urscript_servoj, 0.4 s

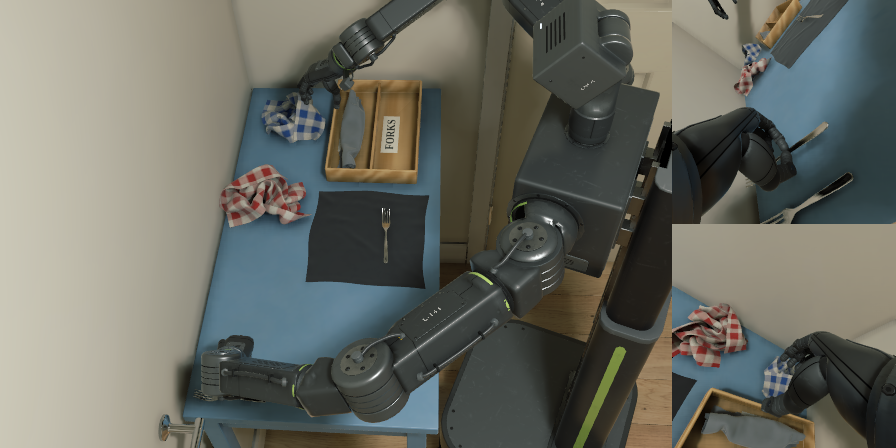R joints 114 34 -124 94 -107 48 -114, 617 -141 982, 0 0 -100, 100 9 0, 54, tips 13 6 105, 18 73 105, 3 73 105, -10 73 102, -23 75 92. L joints 79 65 -107 65 139 -53 -95, 527 419 817, 9 4 -99, -35 94 0, 0, tips 15 -31 90, 16 -44 92, 6 -38 54, -8 -35 48, -18 -34 44. Torso joints 698. Base. Camera -14 917 2154, 31 -52 -79, -90 -42 -8
servoj([1.9863, 0.5887, -2.1624, 1.6444, -1.8632, 0.8353, -1.9975]) # right
rq_move(83) # right
set_thumb([0.013, 0.006, 0.105]) # right
set_index([0.018, 0.073, 0.105]) # right
set_middle([0.003, 0.073, 0.105]) # right
set_ring([-0.010, 0.073, 0.102]) # right
set_little([-0.023, 0.075, 0.092]) # right
servoj([1.3803, 1.1272, -1.8608, 1.1365, 2.4326, -0.9239, -1.6585]) # left
rq_move(255) # left
set_thumb([0.015, -0.031, 0.090]) # left
set_index([0.016, -0.044, 0.092]) # left
set_middle([0.006, -0.038, 0.054]) # left
set_ring([-0.008, -0.035, 0.048]) # left
set_little([-0.018, -0.034, 0.044]) # left
set_torso([0.698])
set_base([0.000, 0.000, 0.0000])

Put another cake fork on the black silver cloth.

servoj([1.9867, 0.5894, -2.1625, 1.6454, -1.8638, 0.8353, -1.9969]) # right
set_thumb([0.013, 0.007, 0.105]) # right
set_index([0.018, 0.072, 0.105]) # right
set_little([-0.023, 0.074, 0.092]) # right
servoj([1.5166, 1.2250, -1.9428, 1.4415, 2.2197, -0.7471, -1.2554]) # left
set_thumb([0.015, -0.034, 0.088]) # left
set_index([0.017, -0.041, 0.089]) # left
set_ring([-0.008, -0.034, 0.049]) # left
set_little([-0.017, -0.033, 0.045]) # left
set_base([0.000, 0.000, 0.0003])
